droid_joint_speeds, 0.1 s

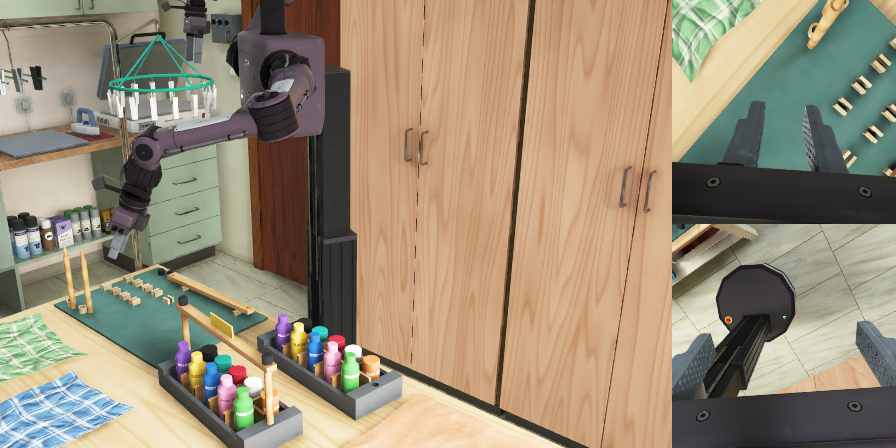R joints 46 142 13 140 -82 74 133, 223 -283 565, 12 6 -99, 2 -100 -6, 110. L joints 75 66 -91 99 -52 -9 -89, 545 292 199, 36 -18 -91, -46 -89 0, 30. Torso joints 924. Base. Camera 637 1920 827, -35 -87 -34, -93 37 0

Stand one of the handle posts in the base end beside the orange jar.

[0.01, 0.00, 0.01, 0.00, 0.00, 0.01, 0.00, 0.00, 0.10, -0.44, 0.01, -0.48, -0.07, 0.36, -0.63, 0.73, 0.000, 0.000, 0.000, 0.00]
